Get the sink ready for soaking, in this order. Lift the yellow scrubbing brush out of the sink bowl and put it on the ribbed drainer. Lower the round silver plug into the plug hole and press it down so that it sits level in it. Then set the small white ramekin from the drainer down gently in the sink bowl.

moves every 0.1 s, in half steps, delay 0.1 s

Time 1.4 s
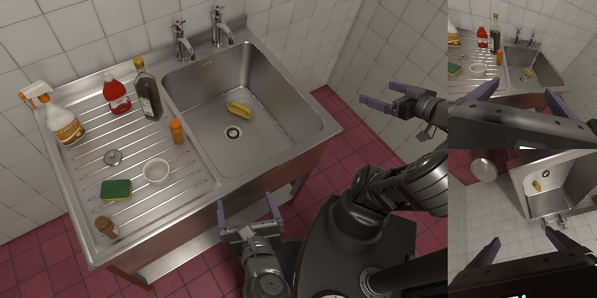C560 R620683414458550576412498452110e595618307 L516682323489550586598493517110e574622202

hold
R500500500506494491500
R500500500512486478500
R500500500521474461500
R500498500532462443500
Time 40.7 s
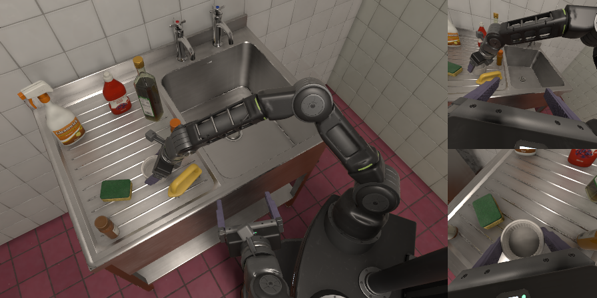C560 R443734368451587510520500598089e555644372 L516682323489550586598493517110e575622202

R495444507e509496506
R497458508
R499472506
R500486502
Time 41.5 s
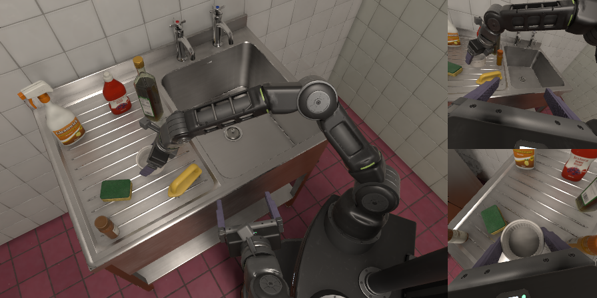C560 R442723370451587510520500598089e557642373 L516682323489550586598493517110e575622202

R530478505
R549468512500502500500
R566462519
R584464528500504500500
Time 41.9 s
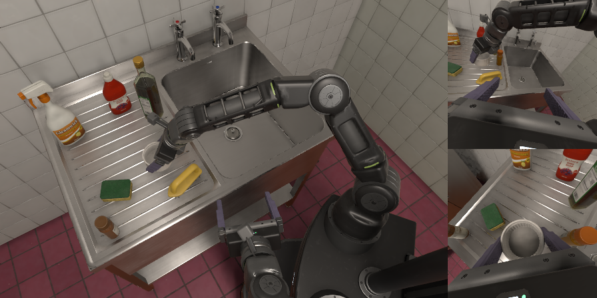C560 R449718372451586511521500598089e562638374 L516682323489550586598493517110e575622202

R595472538
R598484547498504498500
R597496553498506498500
R594512556500506498500
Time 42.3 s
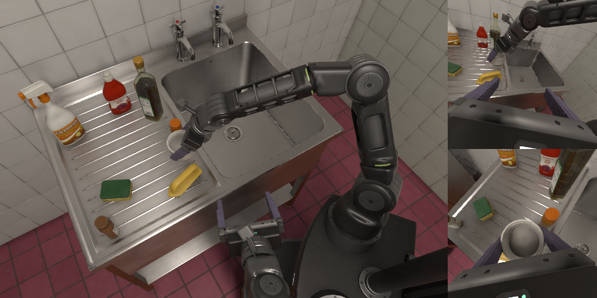C560 R469713381451586512524500597089e581627374 L516682323489550586598493517110e574622202

R589524560500506498500
R583536563500508500500
R577546564500508500500
R566558564500508498500
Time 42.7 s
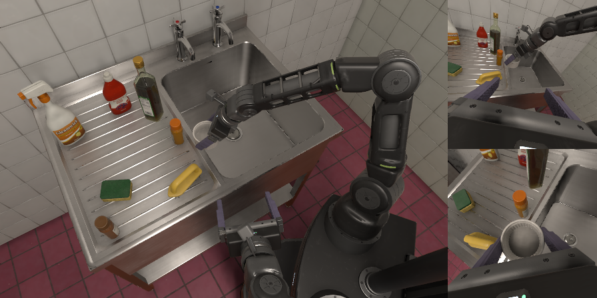C560 R488719394452586514529500596089e594622372 L516682323489550586598493517110e574622202

R554568564500510498500
R542576562500510500500
R532582560500510500500
R523588557500510500500
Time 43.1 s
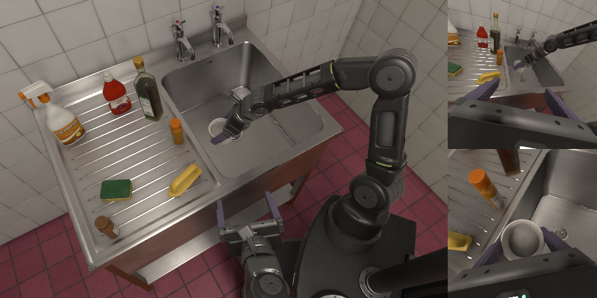C560 R499735408453587517535500594089e596624376 L516682323489550586598493517110e574622202

R512592551502512500500e452536534
R501596545502514500500e429538523
R494596536500514500500e401536498
R491580527500510500500e388528467
